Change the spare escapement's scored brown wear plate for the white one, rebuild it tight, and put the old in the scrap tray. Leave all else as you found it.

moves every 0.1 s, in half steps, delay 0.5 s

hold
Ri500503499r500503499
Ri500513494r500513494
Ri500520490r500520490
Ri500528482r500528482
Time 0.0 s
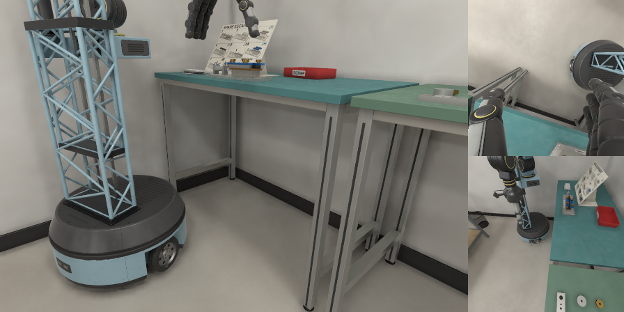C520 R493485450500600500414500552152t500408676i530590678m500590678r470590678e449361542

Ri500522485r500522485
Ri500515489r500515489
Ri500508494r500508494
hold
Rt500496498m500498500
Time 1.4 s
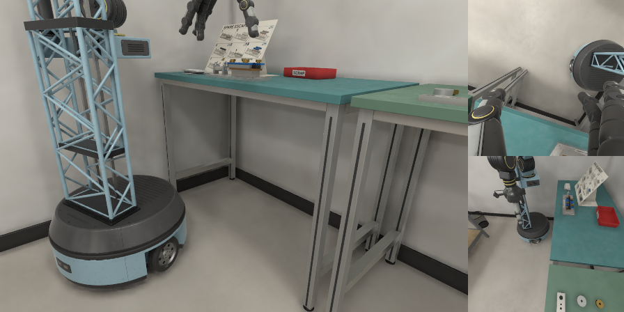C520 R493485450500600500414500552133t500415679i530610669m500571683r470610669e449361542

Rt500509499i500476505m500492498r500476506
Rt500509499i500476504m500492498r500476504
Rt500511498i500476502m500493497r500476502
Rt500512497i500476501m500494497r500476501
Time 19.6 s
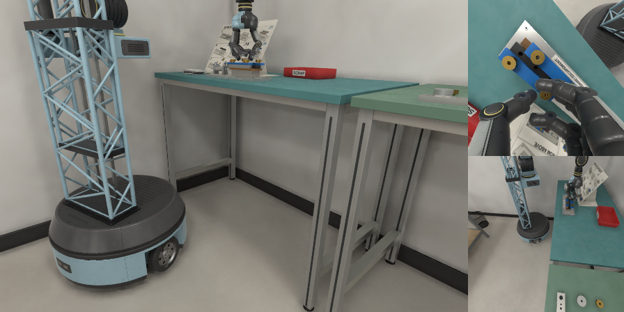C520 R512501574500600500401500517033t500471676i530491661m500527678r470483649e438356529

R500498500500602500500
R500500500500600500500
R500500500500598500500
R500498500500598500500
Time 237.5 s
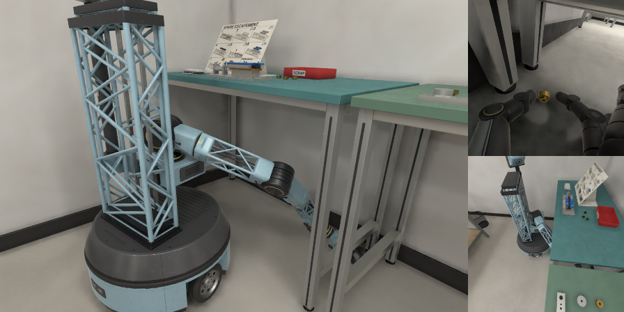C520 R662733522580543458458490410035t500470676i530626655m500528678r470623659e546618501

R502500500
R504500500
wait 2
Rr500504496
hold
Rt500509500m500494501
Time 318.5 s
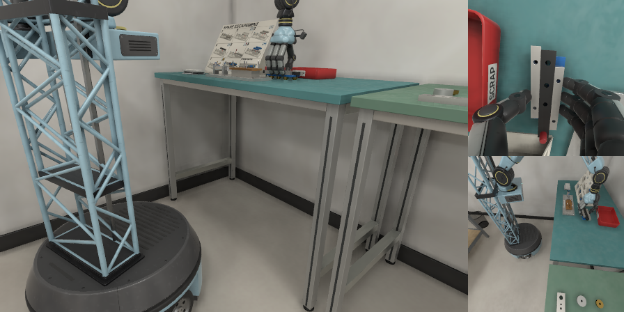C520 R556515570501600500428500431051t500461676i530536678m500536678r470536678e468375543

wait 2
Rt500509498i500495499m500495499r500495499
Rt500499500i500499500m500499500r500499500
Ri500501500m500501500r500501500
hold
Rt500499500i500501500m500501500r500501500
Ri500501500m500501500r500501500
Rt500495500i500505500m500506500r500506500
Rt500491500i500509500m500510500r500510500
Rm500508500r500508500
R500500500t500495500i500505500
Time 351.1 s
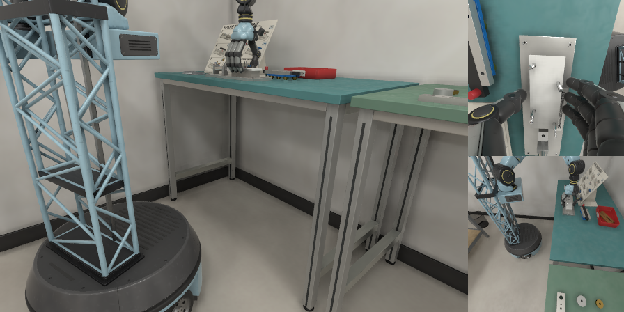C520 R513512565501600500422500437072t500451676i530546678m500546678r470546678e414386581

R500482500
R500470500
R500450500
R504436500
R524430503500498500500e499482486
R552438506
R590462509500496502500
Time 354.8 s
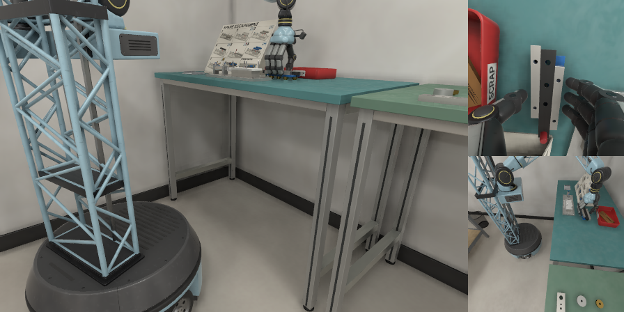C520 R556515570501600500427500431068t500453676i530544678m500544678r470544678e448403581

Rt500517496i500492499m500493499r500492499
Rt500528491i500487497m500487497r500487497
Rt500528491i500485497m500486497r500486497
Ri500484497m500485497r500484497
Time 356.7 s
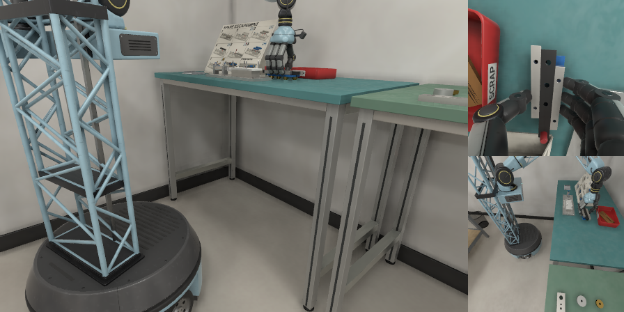C520 R556514570500600500427500431051t500462676i530537678m500537678r470537678e448402581

R418450491500504500500e422448495
R394474490500506502500e406452498
R380492489498506502500
R376498487498506502500t500519495
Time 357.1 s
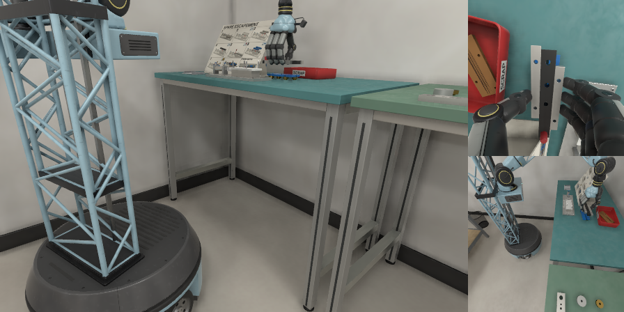C520 R555502570501600500427500431051t500462676i530537678m500537678r470537678e445396579

R386502488500506502500
R406510490
R440520494498502502500
R472524497e482510509
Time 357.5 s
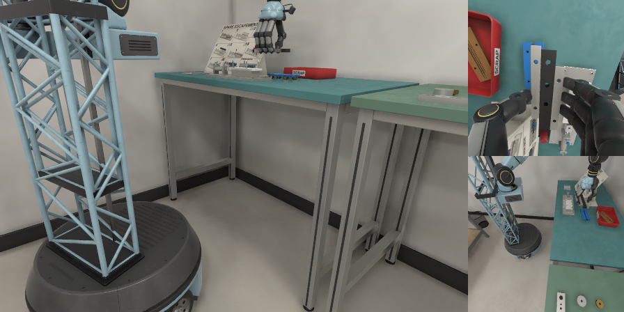C520 R540492568501600501426501433051t500462676i530537678m500537678r470537678e430386577

R494522498
R500516500
R500508500
R500504500
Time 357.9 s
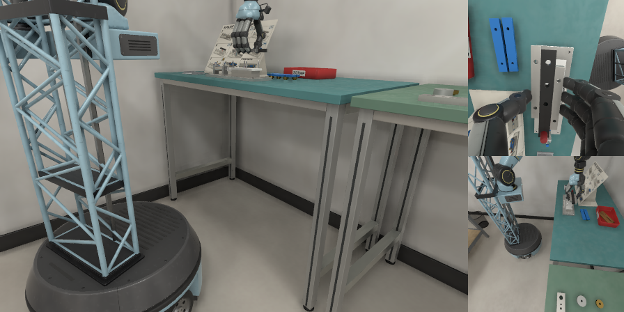C520 R515494566501600501423501436051t500462676i530537678m500537678r470537678e408377575

R502502500
R500500500
hold
hold
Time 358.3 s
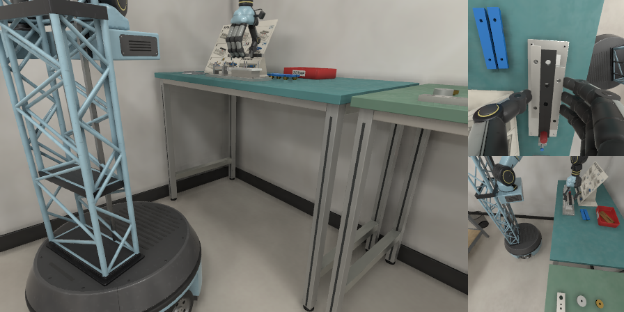C520 R513498566500600500423500436051t500462676i530537678m500537678r470537678e409380577

hold
R498504502
R498508504500502500500
R498512502
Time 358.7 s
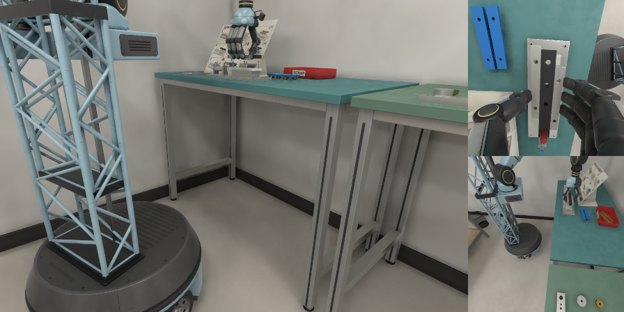C520 R513499566500600500423500436051t500462676i530537678m500537678r470537678e409380577

R500512500
R500510500
hold
R500500500
hold
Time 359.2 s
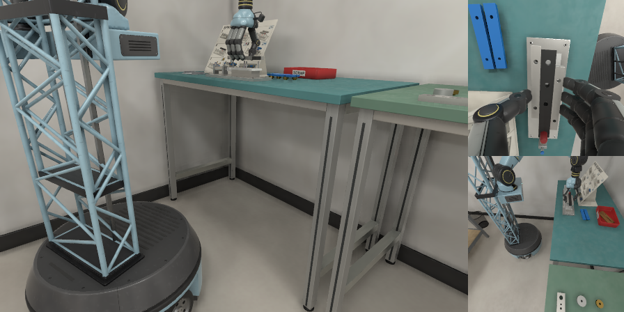C520 R513501566500600500422500437051t500462676i530537678m500537678r470537678e409381578

hold
hold
R500504500
R500512500
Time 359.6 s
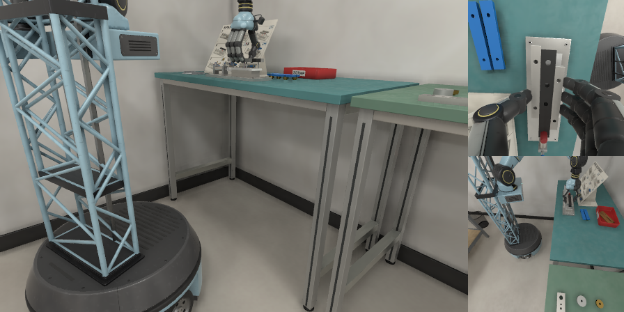C520 R513502566500600500422500437051t500462676i530537678m500537678r470537678e410381578

R500518500
R500520500
R500518500
R500516500
R500510500
R500506500
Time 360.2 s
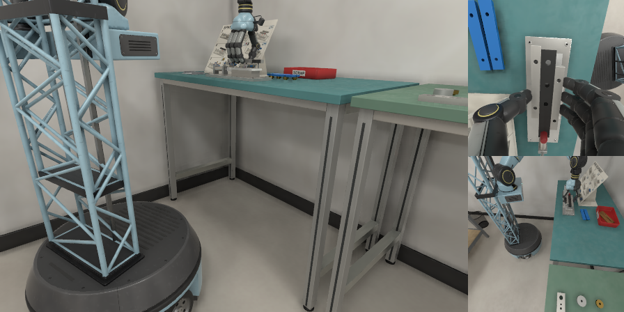C520 R513504566500600500422500437051t500462676i530537678m500537678r470537678e410382578

hold
hold
Rt500515497i500492499m500492499r500492499
Rt500505499i500497499m500497499r500497499
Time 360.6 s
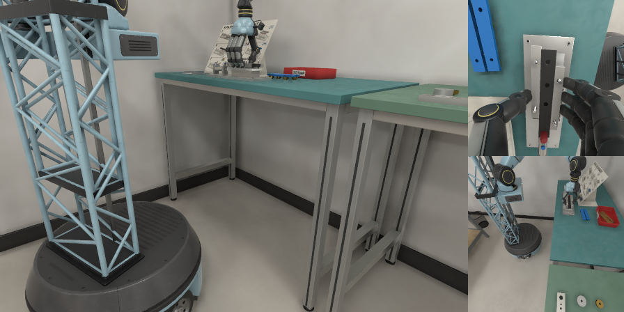C520 R513508566500600500422500437051t500462676i530537678m500537678r470537678e412384580

Rt500499500i500501500m500501500r500501500
hold
Rt500499500i500501500m500501500r500501500
Ri500501500m500501500r500501500
Rt500497500i500503500m500503500r500503500
Rt500492500i500506500m500507500r500507500
Rt500489500i500507500m500508500r500507500
Rt500493500m500505500
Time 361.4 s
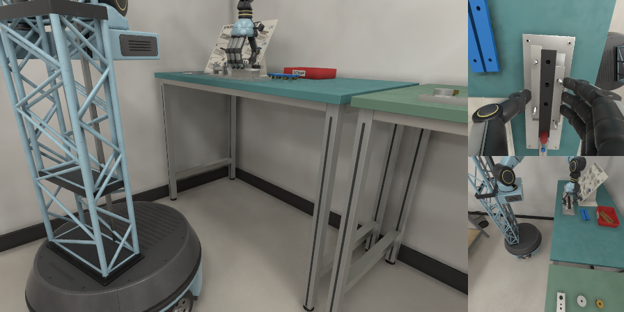C520 R513509566500600500422500437056t500460676i530539678m500539678r470539678e412384580

hold
Rm500501500
hold
hold
hold
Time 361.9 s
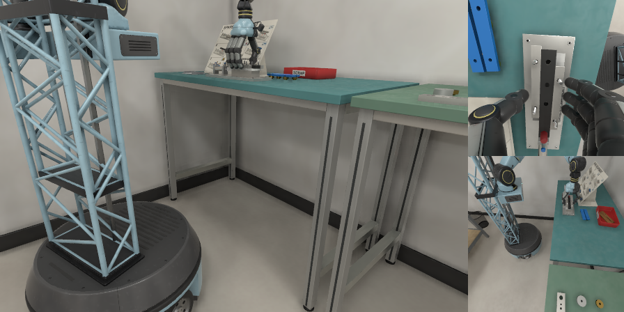C520 R513509566500600500422500437071t500452676i530545678m500546678r470545678e412384580

R500498500
R500494500
R500482500
R500470500e486490495
R500450500e480482489
R504438500500494500500e485474481
R530444499500466500500e515468473
R558464498500434500500e551470468
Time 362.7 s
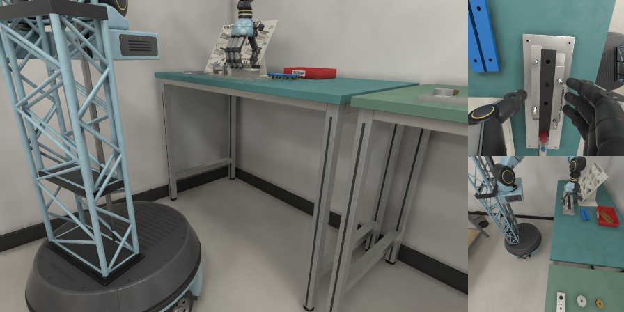C520 R513508566500600500422500437072t500452676i530546678m500546678r470546678e412384579

R576484497500416502500e575476467
R576494497500410500500e581482467
R574498497500408500500e579484465
R574498497500408500500e577488465
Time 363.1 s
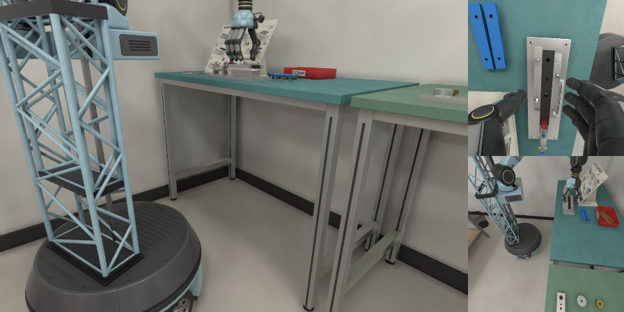C520 R513499566501600500423500436072t500452676i530546678m500546678r470546678e409380577

R576500497502408500500e577494465
R576504499502408500500e577498467
R574510499502408498500e575502469
R566532499502426498500
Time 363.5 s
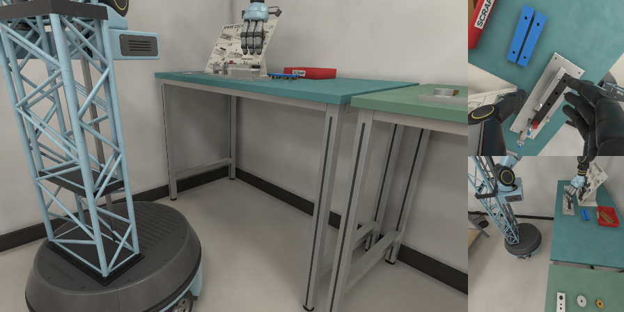C520 R529494566500600500476500403072t500452676i530546678m500546678r470546678e426374569

R552554498502450498500
R530558499500474500500
R512546500
R500528500502500498500
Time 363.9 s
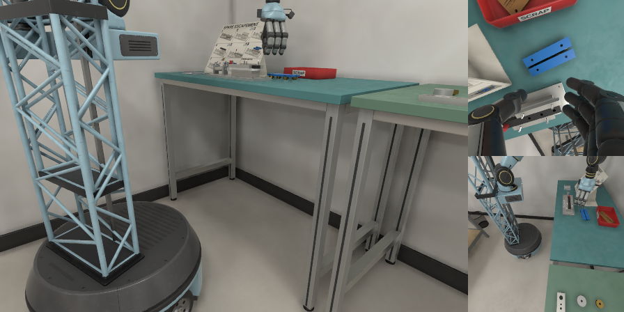C520 R542494565499600500534500406072t500452676i530546678m500546678r470546678e439374564

R498514500
R500504498
hold
hold
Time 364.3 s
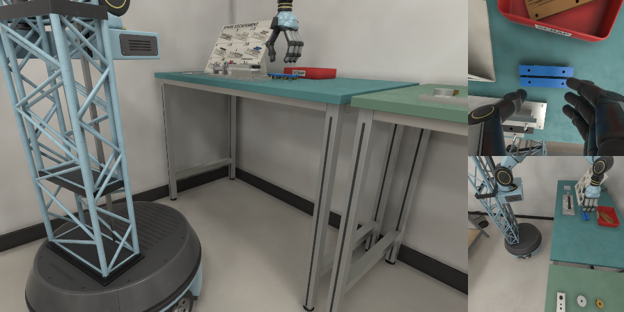C520 R554503565499600500569500427072t500452676i530546678m500546678r470546678e452379561

Rt500498501i500503500m500501501r500503500
Rt500489503i500517502m500510502r500518502
Rt500474504i500541500m500525503r500541500
Rt500465502i500567484m500536501r500567484
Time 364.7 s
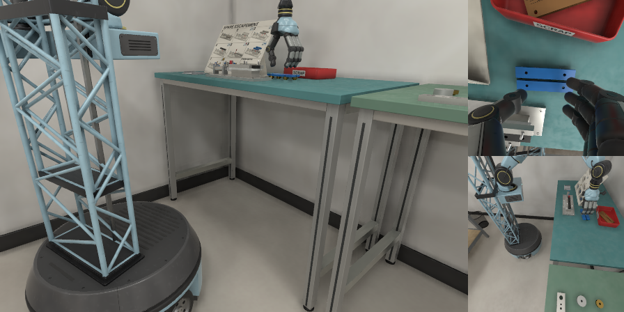C520 R554507565500600501569500428072t500452676i530546678m500546678r470546678e454380562

Rt500469499i500556482m500534498r500555482
Ri500531486r500531486
Rt500486496i500515489r500515489
Rt500493497i500509492m500503499r500509492
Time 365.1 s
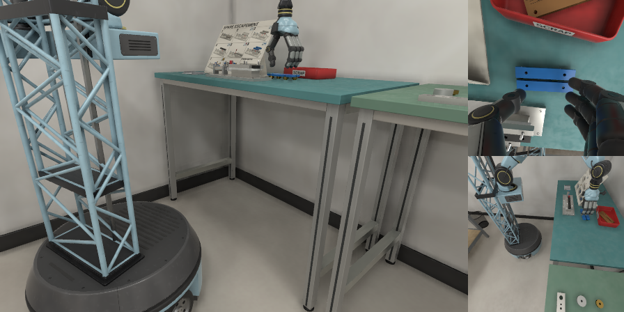C520 R554507565500600501569500427082t500446677i530555680m500552679r470556680e454380562

hold
R500504500r500505496
R500512502
R498524502t500499500
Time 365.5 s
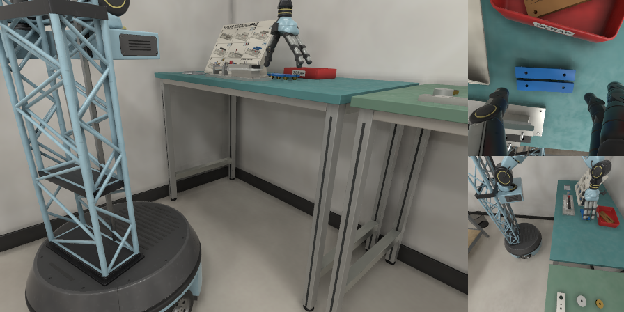C520 R554507565500600501569500427152t500412678i530617664m500589679r470617664e454380562

R498538502
R500544500
R500538500
R500524500
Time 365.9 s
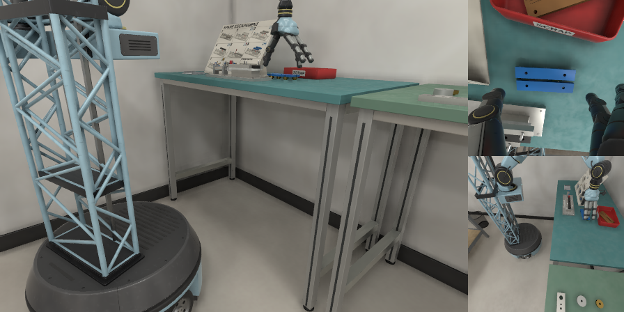C520 R554508565500600501569500427152t500408676i530624657m500590678r470625656e454380562

R500510500
hold
hold
hold
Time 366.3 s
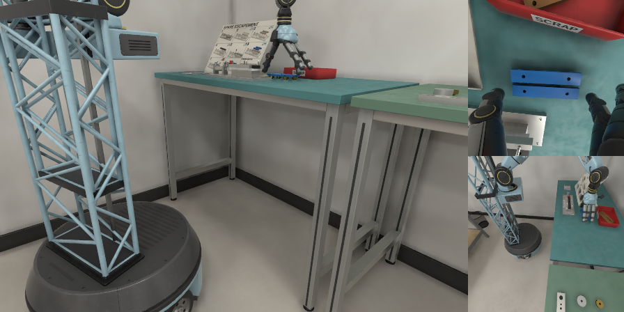C520 R554515565500600501569500428152t500407676i530624657m500590678r470625657e456383563

Rt500503500m500498500
Rt500506500m500494500
Rt500509500m500491500
Rt500510499m500490499
Rt500510499m500490499
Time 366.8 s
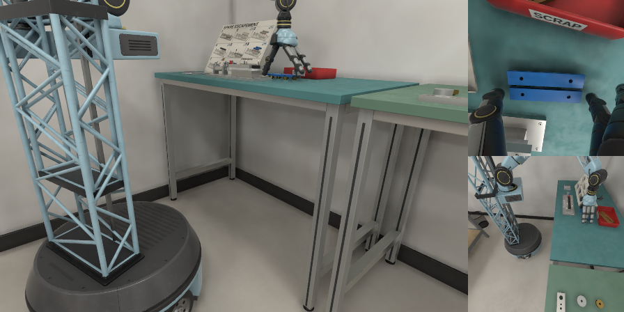C520 R554517565500600501569500427152t500407676i530624657m500590678r470625657e457385564

Rt500509500m500497500
Rt500498501m500497501
Rt500502503i500496504m500487504r500497503
Rt500508504i500493506m500476504r500493506
Rt500513503m500477503r500491508
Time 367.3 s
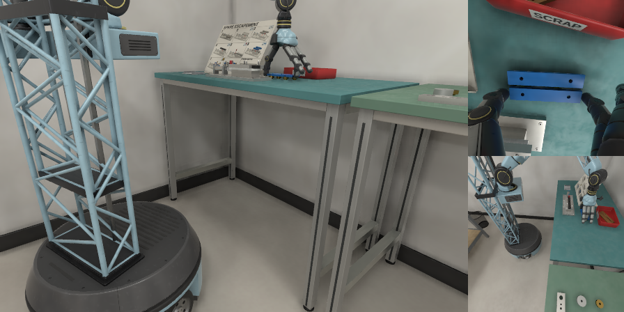C520 R554517565500600501569500427138t500418676i530624657m500579678r470625657e457385564

Rt500516503i500492506m500478502r500492507
Ri500492506r500492506
Ri500492506r500492506
Ri500492505r500494504
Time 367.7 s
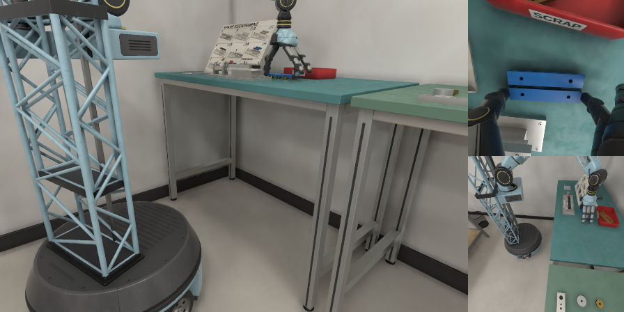C520 R554517565500600501569500427136t500417677i530622659m500576679r470622659e457385564

Ri500492505r500494504
R500496500i500492505r500497502
R500484500i500492505r500496502
R500462500i500492504e484488497
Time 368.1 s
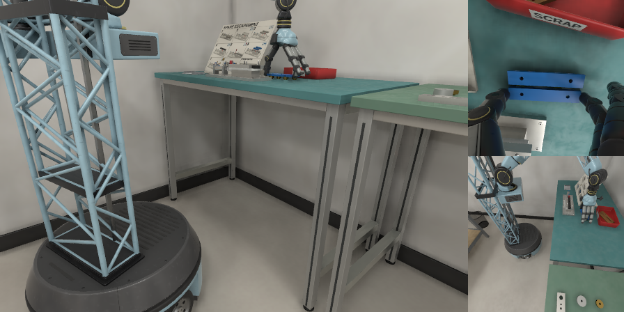C520 R554517565500600501569501427134t500418677i530614666m500575679r470613667e457385564

R500430500e474474491
R488408500i500496502m500477502r500496502
R460398498500502500500i500496502r500495503
R426412495
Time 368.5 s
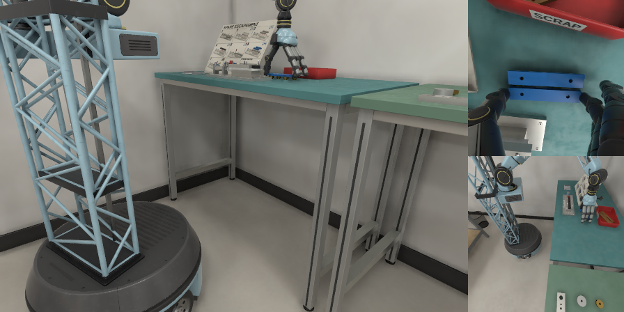C520 R554516565500600501569501427134t500418677i530603672m500576679r470607671e457384563

R392448496498504502500
R372480495498506502500e399442482
R362496495498506502500
R366502495498506502500
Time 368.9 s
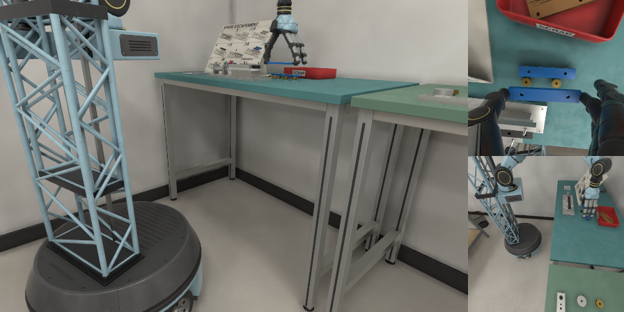C520 R552502565500600501569500427134t500418677i530597675m500575679r470603673e452379561

R384508494
R414516497500504502500
R452524498
R484528499
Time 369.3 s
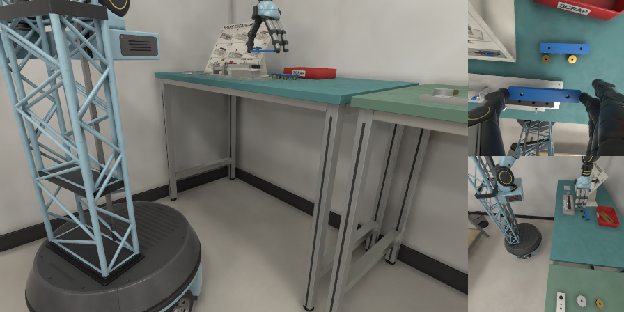C520 R526492564501600501566500425134t500418676i530595677m500575679r470599675e428362554

R498522500
R500514500
hold
R500504500
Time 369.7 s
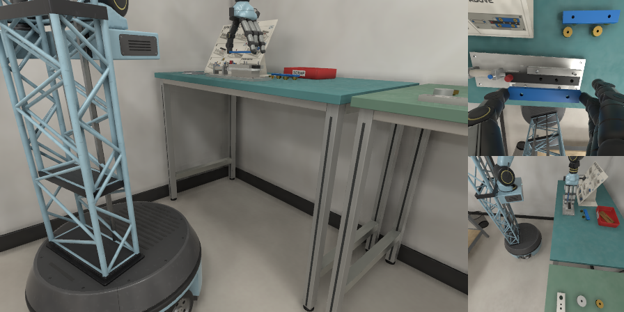C520 R508494563501600501563501423134t500418676i530595677m500575679r470599675e417356550

R500502500
hold
R500500500
hold
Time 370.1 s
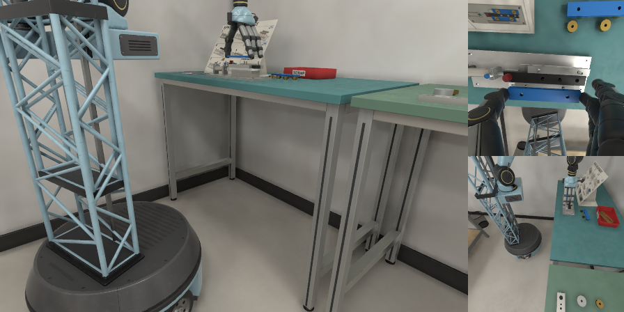C520 R507499563500600501563501423134t500418676i530595677m500575679r470599675e418357551

R500502502
R500506502
R498510504
R498514502
R500512500
R502510500
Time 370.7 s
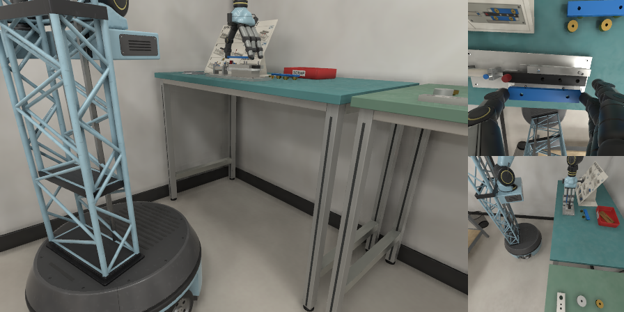C520 R507499563500600501563501423134t500418676i530595677m500575679r470599675e418357551

hold
hold
hold
R498504500
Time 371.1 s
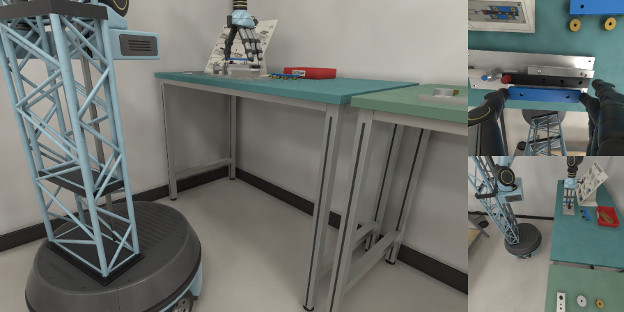C520 R507502564500600501563501423134t500417676i530595677m500575679r470599675e419358553

R498510500
R500514500
R500512500e499510514
R500510500e498508512
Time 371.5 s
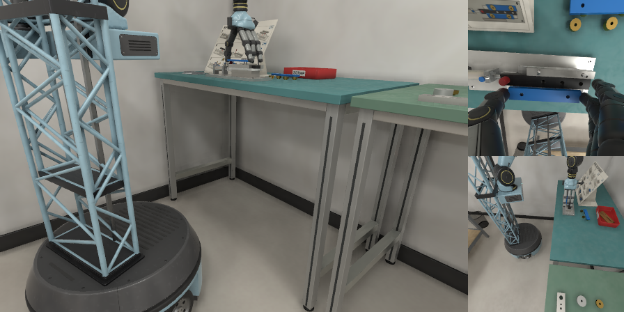C520 R507502564500600501563501423134t500418676i530595677m500575679r470599675e420359553

R498506500e500504506
Re502500500
hold
R500502500500500500500
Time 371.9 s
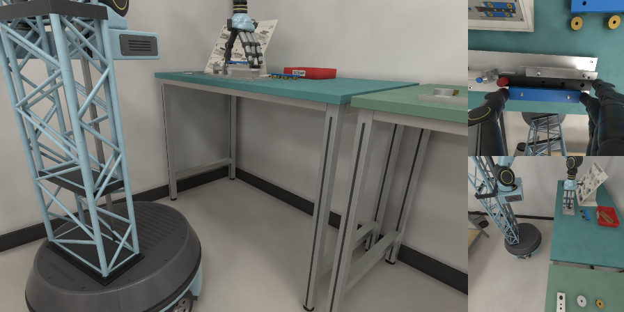C520 R507505564500600501563501423134t500418677i530595677m500575679r470599675e420359554

hold
Rt500511502m500483502
Rt500504501m500494501
Rt500499500m500501500
hold
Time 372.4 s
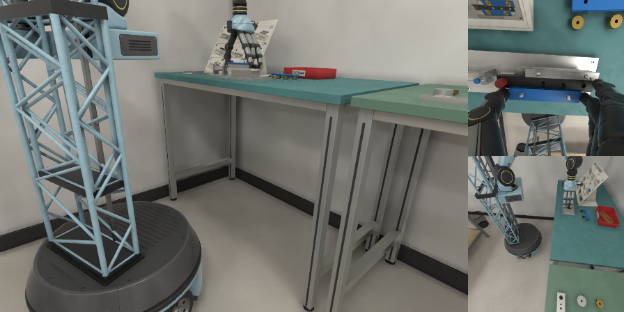C520 R507506564500600501564500423134t500418677i530595676m500576679r470599675e420360555

Rt500499500
Rm500501500
Rt500497501m500503501
Rt500493500i500507497m500509500r500508495
Ri500514492r500514491
Rt500497500i500528482r500519487
Ri500522485r500515489
Rt500502500i500516488r500512491
Rr500508494
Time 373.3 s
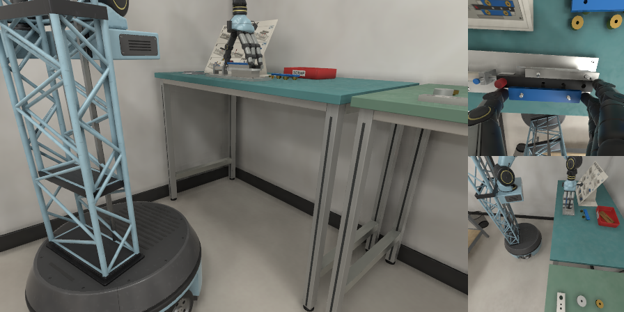C520 R507506564501600500564500423143t500414676i530595676m500580679r470599675e420361556

R500498500r500505496
R500494500
R500482500i500501499r500501499
R502470500
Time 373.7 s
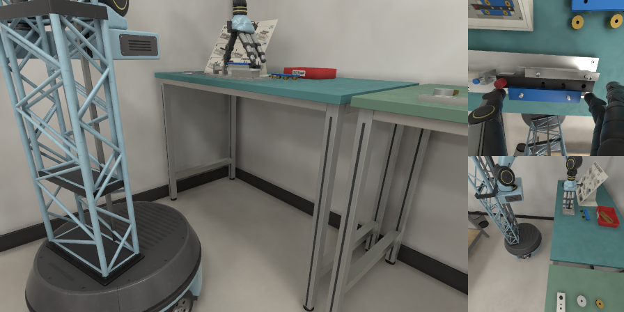C520 R507506564500600501563500423152t500409676i530618662m500587678r470616664e420361555

R518450503
R542440506
R582456513500496500500r500502498
R615484516498494500500
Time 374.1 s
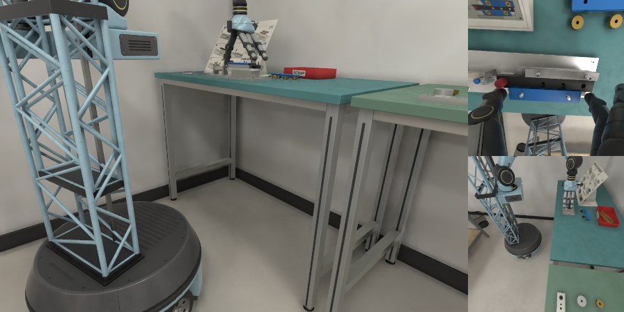C520 R507505564500600501563500423152t500411676i530624658m500587678r470624658e420360555

R637500521498494502500
R639502519500494500500
R637504517502494500500e601566526
R631514519e599570522
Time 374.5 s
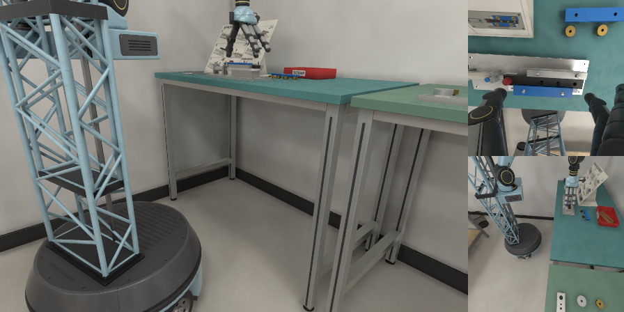C520 R513494565500600501564500423152t500411676i530625657m500587678r470623659e421359553

R605540516502496498500e585568517
R570562511e565558515
R534560503
R512542502
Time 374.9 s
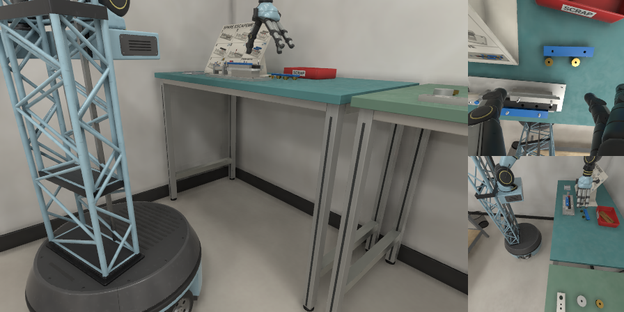C520 R540494569500600499567500426152t500411676i530625657m500587678r470623659e442372560

R500522500
R498510500
hold
R500502500
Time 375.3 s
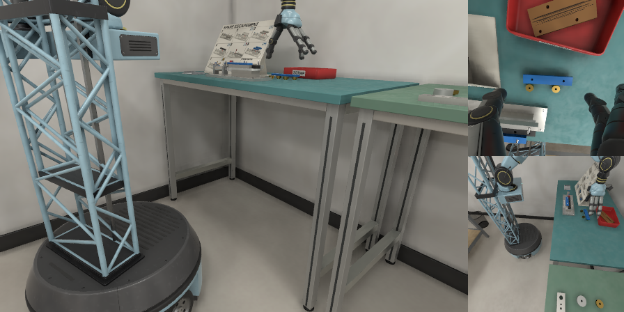C520 R559501571499600500569500428152t500411676i530625657m500587678r470623659e455383563

hold
hold
hold
R500508500
